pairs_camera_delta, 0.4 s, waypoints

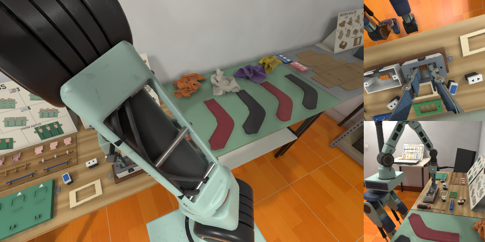R -224 160 670, 0 65 76, -91 32 -27, 25. Base. Camera 688, 0 -65 -76

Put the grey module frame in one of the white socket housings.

position x=+0 y=+6 z=+7 grip=-25
